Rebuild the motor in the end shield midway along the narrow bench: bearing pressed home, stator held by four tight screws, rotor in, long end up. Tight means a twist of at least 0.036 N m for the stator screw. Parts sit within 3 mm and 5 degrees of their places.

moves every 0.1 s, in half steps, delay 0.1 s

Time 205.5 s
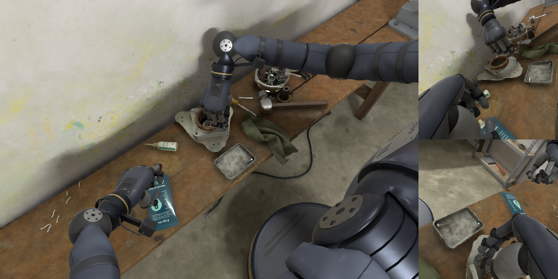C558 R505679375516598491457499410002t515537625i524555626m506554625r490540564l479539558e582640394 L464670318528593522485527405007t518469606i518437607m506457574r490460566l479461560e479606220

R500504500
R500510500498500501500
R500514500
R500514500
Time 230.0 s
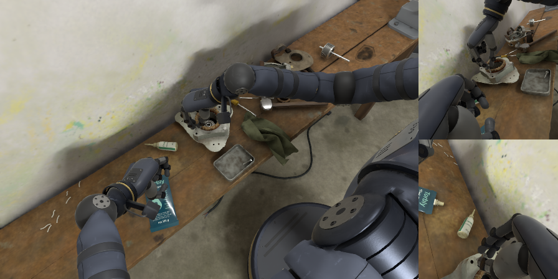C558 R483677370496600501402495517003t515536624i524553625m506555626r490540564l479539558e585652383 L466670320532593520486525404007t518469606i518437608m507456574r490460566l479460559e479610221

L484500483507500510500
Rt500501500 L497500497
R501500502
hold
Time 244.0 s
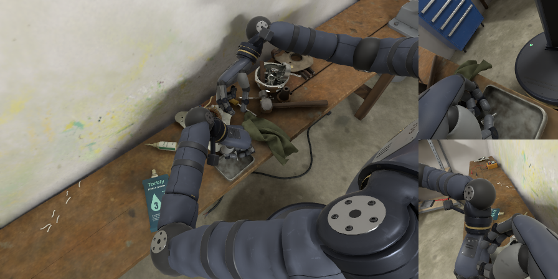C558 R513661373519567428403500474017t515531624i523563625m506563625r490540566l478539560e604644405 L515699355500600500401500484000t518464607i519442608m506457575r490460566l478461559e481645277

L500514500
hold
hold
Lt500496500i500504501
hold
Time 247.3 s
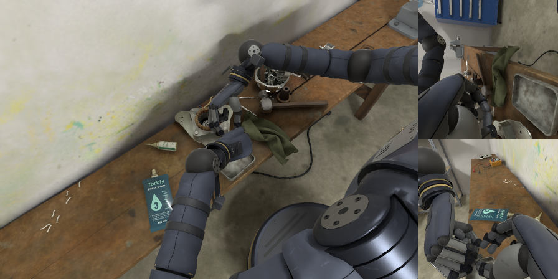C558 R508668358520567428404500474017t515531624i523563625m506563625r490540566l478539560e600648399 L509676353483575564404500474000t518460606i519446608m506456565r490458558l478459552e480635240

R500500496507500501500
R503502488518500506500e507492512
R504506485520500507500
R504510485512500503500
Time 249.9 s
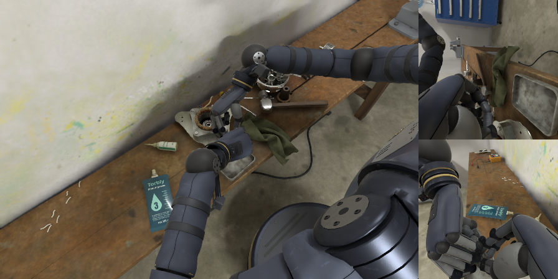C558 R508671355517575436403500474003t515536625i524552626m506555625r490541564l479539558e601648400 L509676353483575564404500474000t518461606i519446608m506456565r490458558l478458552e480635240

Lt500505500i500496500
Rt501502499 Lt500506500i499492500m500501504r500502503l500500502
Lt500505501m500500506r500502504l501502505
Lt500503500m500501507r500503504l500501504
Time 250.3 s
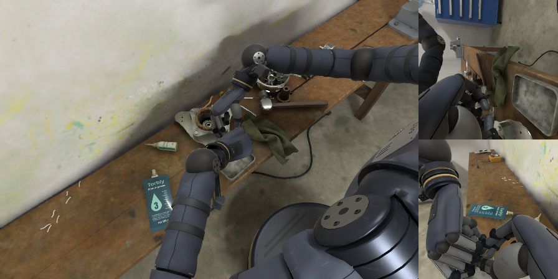C558 R508671355517575436403500474002t515536624i524552626m506555625r490541564l479539558e601648400 L509676353483575564404500474004t518467606i518439608m506456568r490459560l478459554e480635240

Lm500500505r500502503
Lt500501500m500500503r500500502l501501503
Lm500500502r500500502l501501503
Lr500500502
Lr500500502
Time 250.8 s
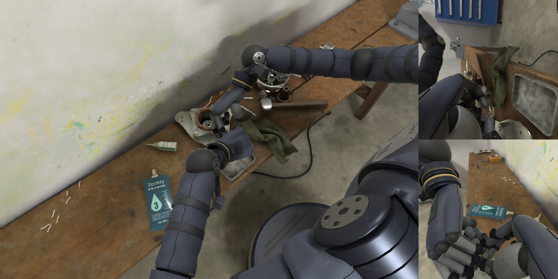C558 R508671355517575436403500474002t515536624i524552626m506555625r490541564l479539558e601648400 L509676353483575564404500474006t518469607i518437608m506457574r490461565l479461559e480635240

Ll500500501
Lr500499501
R500492504 L501496497
R497480514 L503490492
R494474527504506498500 L500484485499498498500
R492476538510514498500 L494480476498494494500
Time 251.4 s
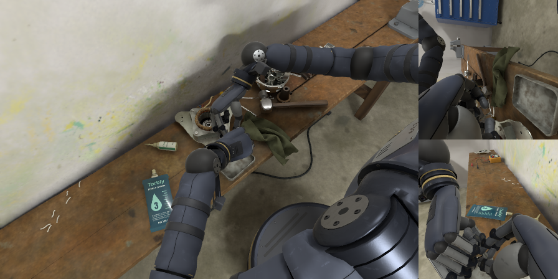C558 R508668357517575436403500474002t515536624i524552626m506555625r490541564l479539558e601646402 L510675351483575564404500474007t518469607i518437608m506457574r490460566l479461560e479634239

R493484540514520498500 L482484473494488487500
R496494537518524497500 L469490474491482480500
R496504532522528495500 L459496474488478477500
R496506532522530495500 L457498475488476477500
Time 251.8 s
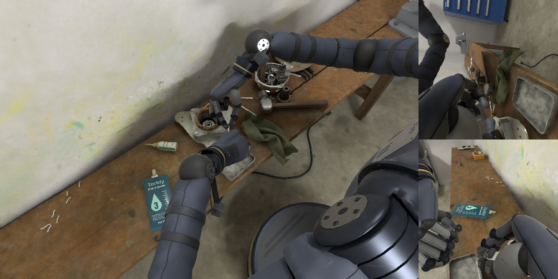C558 R506666366509582443401505490002t515536624i524552626m506555625r490541564l479539558e603643406 L505672346485580558407509463007t518469607i518437608m506457574r490460566l479461560e479627232

R496504532520528496500 L457496475488476477500
R496504532520528496500 L459496474488478477500
R496504532522528495500 L457496475488478477500
R496506532522528495500 L457498475488476477500
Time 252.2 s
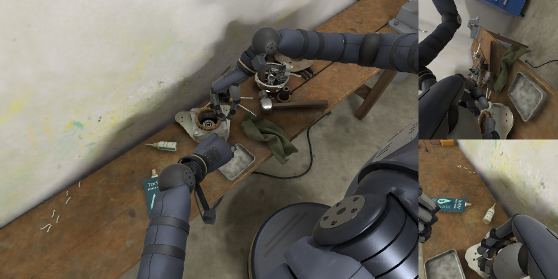C558 R505667373501590456401508513002t515536624i524552626m506555625r490541564l479539558e605641408 L496671340490587549418520447007t518469607i518437608m506457574r490460566l479461560e479621227

R496506532523528497500 L457498475488476477500
R494504531523528497500 L457498475488476477500
R496504530522528495500 L458498472485476476500
R496504530520528496500 L456498473488476477500
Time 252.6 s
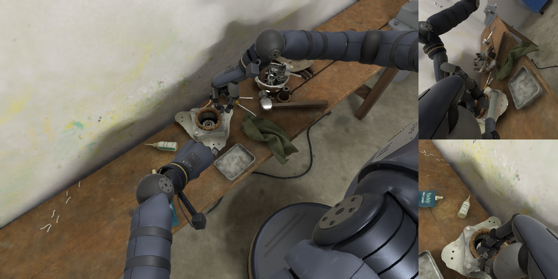C558 R504668381496596471406507534002t515536624i524552626m506555625r490541564l479539558e604639408 L487671334498592539433528431007t518469607i518437608m506457574r490460566l479461560e479616224

R494506533520530496500 L456498473488478477500
R494506531522530495500 L459498474488478477500
R494506531522528495500 L457498475488476477500
R494506533522528495500 L456500473488476477500
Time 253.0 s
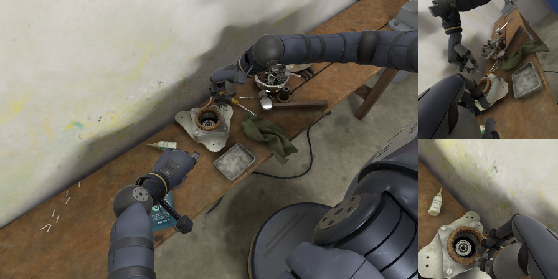C558 R502670388495599487416503555002t515536624i524552626m506555625r490541564l479539558e600639407 L478671328509595531451532418007t518469607i518437608m506457574r490460566l479461560e480611221

R496512530520526496500 L456498473486478478500
R496524526519524498500e481500491 L456498473486478478500
R497534519514518498500 L456498473488476477500
R497536508 L456498473488476477500
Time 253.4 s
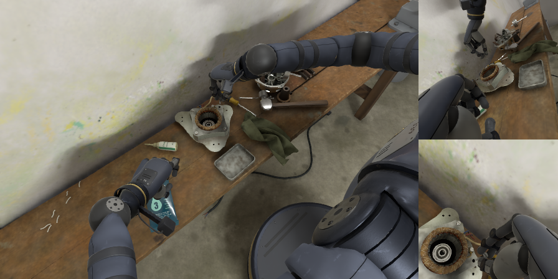C558 R501674395496600502428496569002t515536624i524552626m506555625r490541564l479539558e596639405 L469670322521595525472530409007t518469607i518437608m506457574r490460566l479461560e480608220

R499530503 L467498479490482481500
R502516499 L485500491
hold
hold
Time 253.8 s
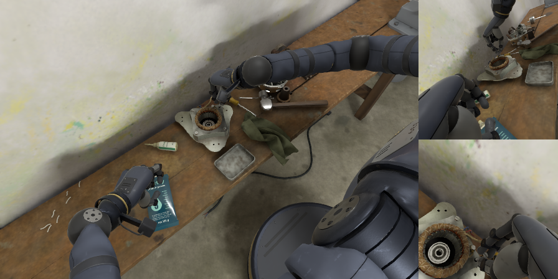C558 R501679396496600503429495570002t515536624i524552626m506555625r490541564l479539558e597641404 L464670318529593522485527405007t518469607i518437608m506457574r490460566l479461560e480608220

L500500500
R500500500504500500500t500501500
R500504500509500501500
R499504498509500501500
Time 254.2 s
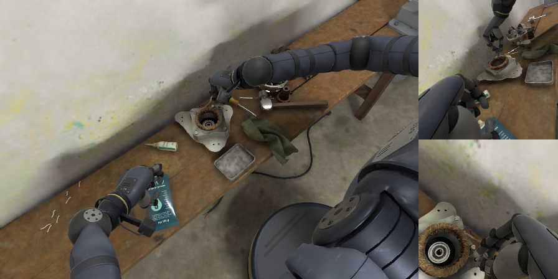C558 R501679396496600506429493570003t515536624i524552626m506555625r490541564l479539558e597641404 L464670318528593522485527405007t518469607i518437608m506457574r490460566l479461560e480608220

hold
R500500500
hold
hold
R499500503498500494500
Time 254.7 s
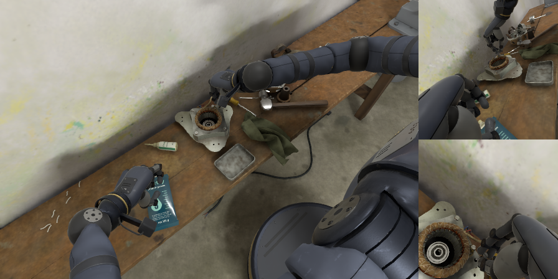C558 R501679396496600509429491570003t515536624i524552626m506555625r490541564l479539558e596641403 L464670318528593522485527405007t518469607i518437608m506457574r490460566l479461560e480608220

R499502503494500492500
R499500503495500493500
R501500502
hold
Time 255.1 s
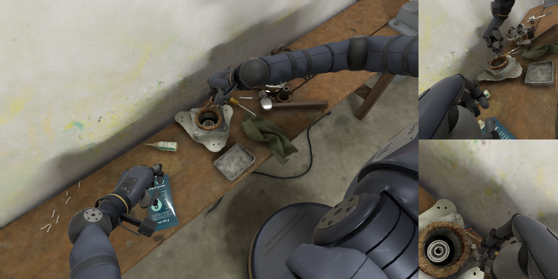C558 R501679396500600506429496570003t515536624i524552626m506555625r490541564l479539558e595640403 L464670318528593522485527405007t518469607i518437608m506457574r490460566l479461560e480608220

hold
hold
R501500497498500501500
hold
hold
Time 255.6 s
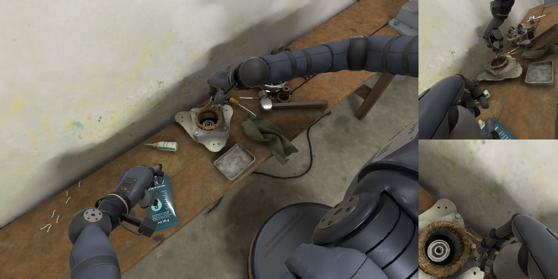C558 R501679396500600505429497570003t515536624i524552626m506555625r490541564l479539558e595641403 L464670318528593522485527405007t518469607i518437608m506457574r490460566l479461560e480608220

Rt501502500
hold
hold
hold
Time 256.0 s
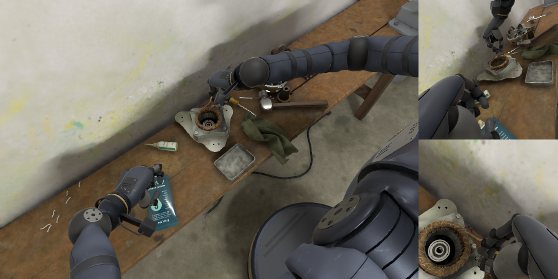C558 R501679396500600505429497570002t515536625i524552626m506555625r490541564l479539558e595641403 L464670318528593522485527405007t518469607i518437608m506457574r490460566l479461560e480608220

R499500503
hold
hold
hold
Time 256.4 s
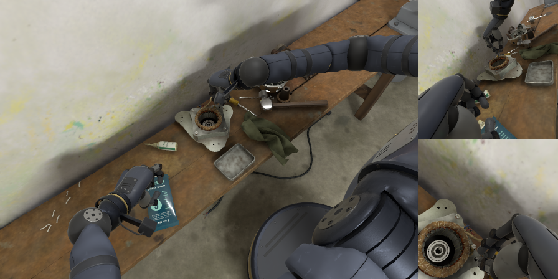C558 R501679396500600505429497570002t515536625i524552626m506555625r490541564l479539558e595641403 L464670318528593522485527405007t518469607i518437608m506457574r490460566l479461560e480608220

R502504499
R502508499
R500514500
R500516500
R499516498
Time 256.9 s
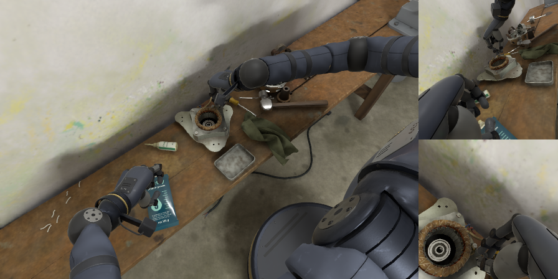C558 R501682396500600505429497570002t515536625i524552626m506555625r490541564l479539558e595642403 L464670318528593522485527405007t518469607i518437608m506457574r490460566l479461560e480608220

R500514500
R500510500
Ri499500500
hold
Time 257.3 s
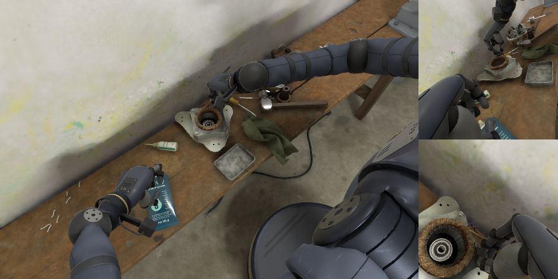C558 R501683396499600505429496570002t515536625i524551625m506555625r490541564l479539558e595642402 L464670318528593522485527405007t518469607i518437608m506457574r490460566l479461560e480608220

hold
R503504501
R503500501
R503498501
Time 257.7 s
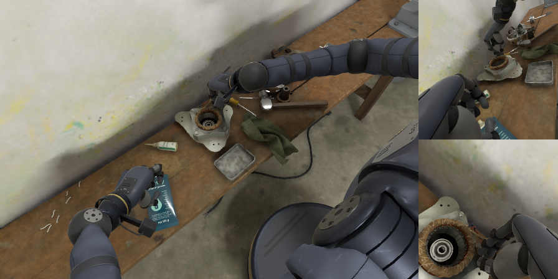C558 R501683396500600505429496570002t515536625i523552625m506555625r490541564l479539558e595642402 L464670318528593522485527405007t518469607i518437608m506457574r490460566l479461560e480608220

hold
hold
R500500500
hold
Rt500501500i500499500
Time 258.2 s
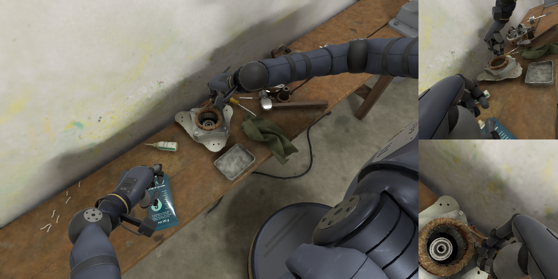C558 R501683396500600505429497570003t515536625i523552626m506555625r490541564l479539558e595642402 L464670318528593522485527405007t518469607i518437608m506457574r490460566l479461560e480608220

Rt500499500i500501500m500501500
Rt500498500i500502500m500503500
Rt500496500i500504500m500504500
Rt500495500i500505500m500505500
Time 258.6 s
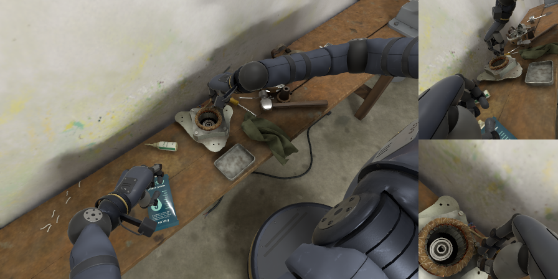C558 R501683396500600505429497570006t515534625i523554626m506556625r490541564l479539558e595642402 L464670318528593522485527405007t518469607i518437608m506457574r490460566l479461560e480608220

Rt500498500i500506500m500503500r500500501l500500501
Ri500505500
Rt500501500i500505500
Ri500505501
